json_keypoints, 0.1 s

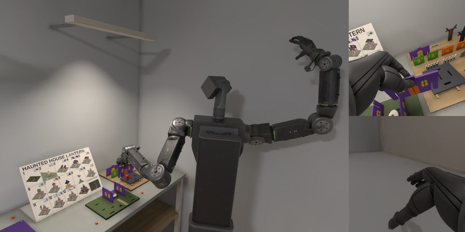R 126 -361 960, 96 28 -6, -8 45 89, 81, tips 13 -10 103, 18 89 104, 3 90 105, -11 90 102, -24 88 86. L 143 552 190, 40 -12 -91, -38 -92 -5, 0, tips 12 -34 105, 14 -46 106, 6 -37 57, -8 -34 51, -18 -34 46. Base. Camera -1123 108 818, 97 11 -21, 12 -99 6
{"right": {"points": [11.2, -395.1, 966.7, 130.1, -383.7, 914.9, 122.2, -338.7, 1004.6], "thumb": [12.6, -10.4, 103.3], "index": [17.7, 89.1, 104.2], "middle": [3.3, 89.7, 105.2], "ring": [-10.5, 90.0, 102.1], "little": [-23.7, 87.9, 85.7]}, "left": {"points": [95.3, 566.4, 298.8, 139.2, 542.7, 189.2, 146.9, 561.1, 190.1], "thumb": [12.4, -33.5, 104.7], "index": [13.9, -45.9, 106.1], "middle": [5.7, -37.1, 57.0], "ring": [-8.1, -34.4, 50.8], "little": [-18.1, -33.8, 45.7]}, "base": [0.0, 0.0, 0.000]}

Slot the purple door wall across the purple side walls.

{"right": {"points": [11.0, -395.2, 966.9, 129.8, -383.8, 914.9, 122.0, -338.8, 1004.5], "index": [17.8, 89.0, 104.3], "middle": [3.3, 89.6, 105.3], "ring": [-10.6, 89.9, 102.2], "little": [-23.7, 87.8, 85.8]}, "left": {"points": [27.3, 570.8, 289.1, 71.1, 547.1, 179.4, 78.9, 565.9, 180.4], "thumb": [13.3, -39.7, 102.7], "index": [14.8, -39.1, 104.0], "middle": [5.7, -37.1, 56.9], "ring": [-8.3, -33.6, 51.5], "little": [-17.8, -33.9, 45.7]}, "base": [-0.1, 0.3, 0.000]}
